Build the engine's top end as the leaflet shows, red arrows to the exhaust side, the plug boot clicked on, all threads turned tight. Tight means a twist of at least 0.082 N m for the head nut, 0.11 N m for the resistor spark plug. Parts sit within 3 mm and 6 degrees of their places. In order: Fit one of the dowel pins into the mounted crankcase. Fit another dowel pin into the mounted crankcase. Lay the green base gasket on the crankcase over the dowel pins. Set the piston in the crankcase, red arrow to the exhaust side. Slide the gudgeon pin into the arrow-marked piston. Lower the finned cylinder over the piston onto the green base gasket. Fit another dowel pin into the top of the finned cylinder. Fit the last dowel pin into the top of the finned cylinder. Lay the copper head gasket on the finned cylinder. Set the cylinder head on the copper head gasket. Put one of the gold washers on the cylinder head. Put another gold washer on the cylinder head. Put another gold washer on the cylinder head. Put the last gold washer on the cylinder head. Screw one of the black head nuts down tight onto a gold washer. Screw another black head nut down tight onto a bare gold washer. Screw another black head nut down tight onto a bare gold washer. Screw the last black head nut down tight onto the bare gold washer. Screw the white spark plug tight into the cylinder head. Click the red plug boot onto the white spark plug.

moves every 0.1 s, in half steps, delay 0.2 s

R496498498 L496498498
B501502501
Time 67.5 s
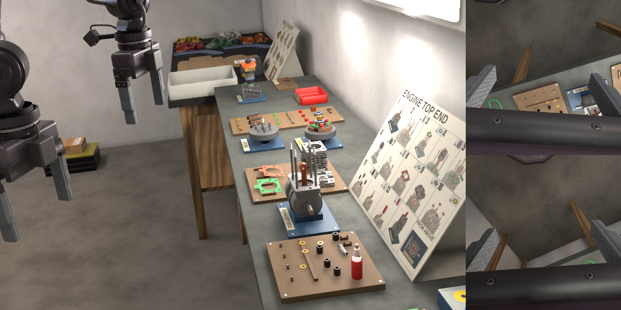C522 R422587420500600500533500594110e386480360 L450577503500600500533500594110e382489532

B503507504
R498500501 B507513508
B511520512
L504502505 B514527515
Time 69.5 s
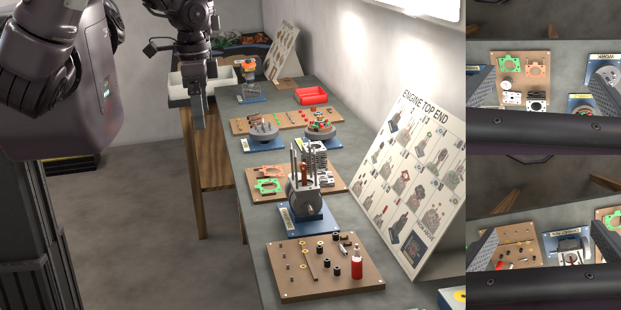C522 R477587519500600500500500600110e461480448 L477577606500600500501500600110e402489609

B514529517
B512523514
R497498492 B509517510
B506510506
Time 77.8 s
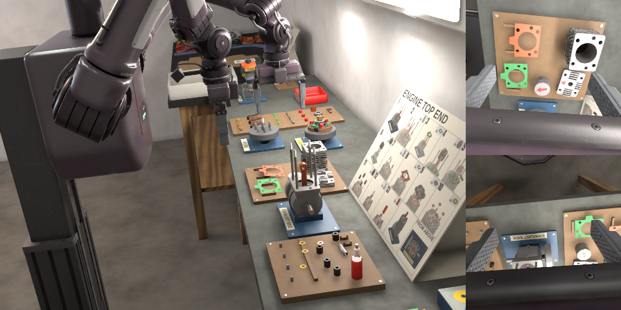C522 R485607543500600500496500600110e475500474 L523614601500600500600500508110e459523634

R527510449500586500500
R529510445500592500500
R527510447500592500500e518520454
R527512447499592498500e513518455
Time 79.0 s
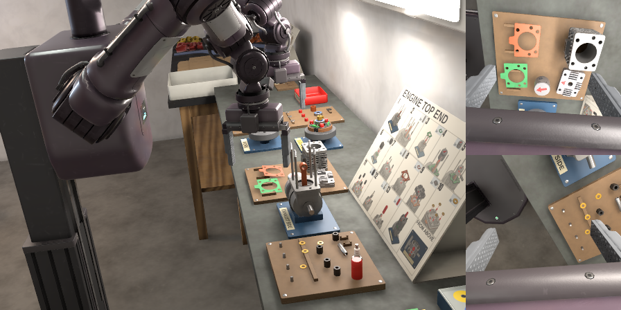C522 R504615510500600500591500459110e485514444 L523614601500600500600500508110e459523634

R529512445499594498500e498526461
R530512447500594500500e497526462
R528510448500592500500e496524465 L499498498
R527510447499592498500e496524468
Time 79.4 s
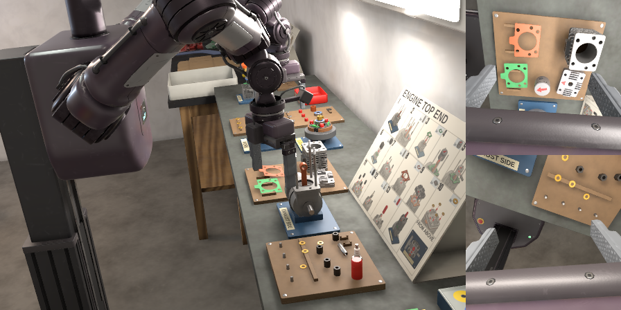C522 R511617498500600500542500409110e484519434 L523614601500600500600500508110e459523634

R527510447499592498500e494524469
R527510447500592500500e494524472
R528512448500594500500e495524474
R528512448500594500500e495524476
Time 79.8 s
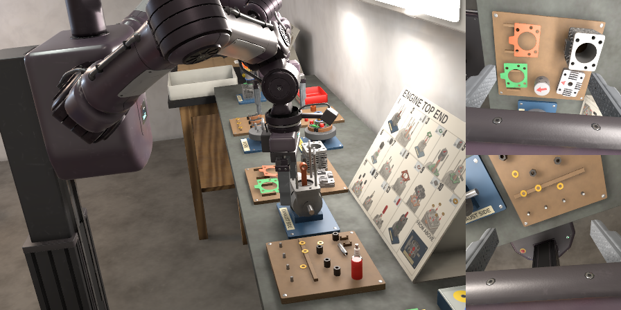C522 R517620486500600500472500404110e482525426 L523614600500600500600500508110e459523634

R528510448499592498500
R527510447499592498500
R525510451500588500500
R520508460500570500500
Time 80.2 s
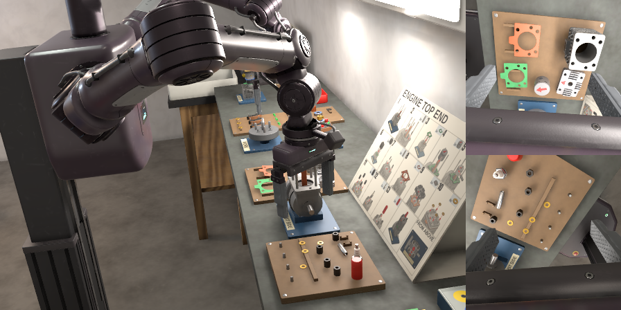C522 R524623475500600500416500446110e480530420 L523614600500600500600500508110e459523634

R514504472500550500500e500506497
R508500487500526500500
R500498497
hold
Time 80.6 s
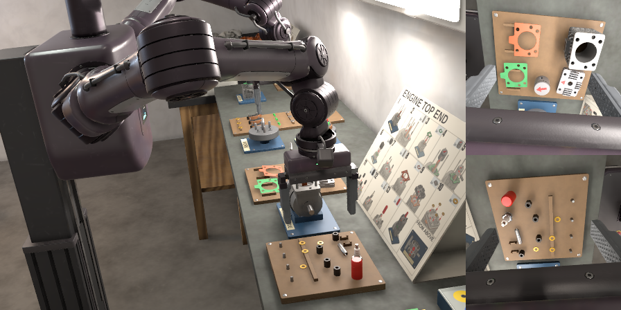C522 R529624467500600500400500492110e479534416 L523614600500600500600500508110e459523634

hold
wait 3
R496498501
hold
hold
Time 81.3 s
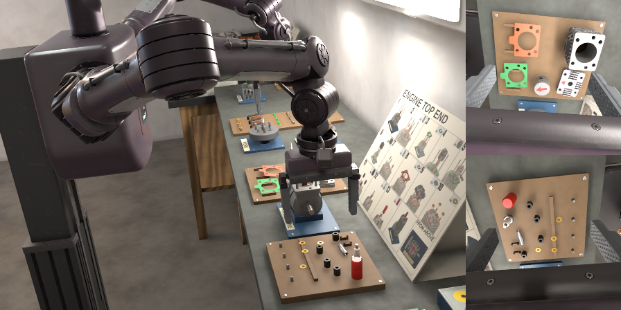C522 R529624467500600500400500492110e478534416 L523614600500600500600500508110e459523634

hold
R483520501494500499460 L486522485496500501460e510526510
R467546503489500498460 L475548471491500502500e513546520
R454566505483500498460 L468570461488498504500e514560525
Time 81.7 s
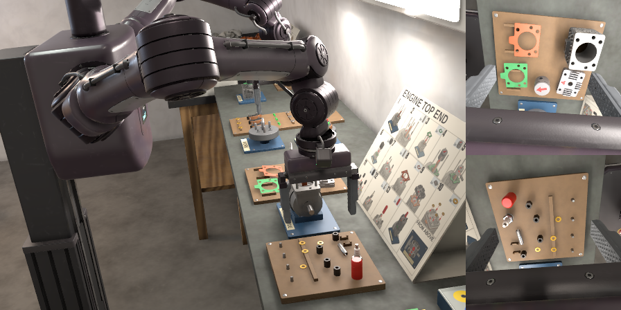C522 R528625467500600500400500492110e478534416 L523615600500600499600500508110e459523634

R445576507480500497500 L463580455484496505500e512570526
R448576507482498499460 L461586452482496503500e510570523
R456570506484498499460 L461584452484498502500e509568518
R471558502492500499460 L463578455484498502500e508558511
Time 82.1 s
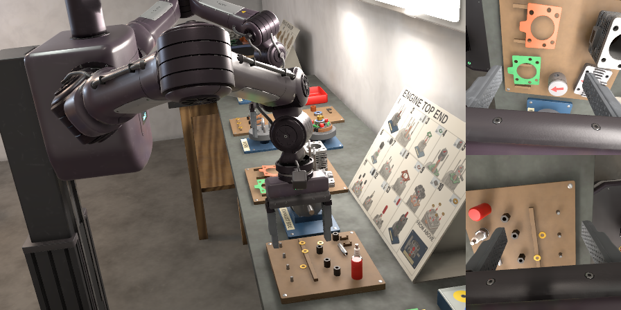C522 R518640468501599487400500492082e483537419 L516631591497599489599504510088e461536640

R487542500497500500460 L471572462487498502500e511542504
R496522498500500500473 L481558475491498502500e513530498
R498506497 L490542490
L496522498
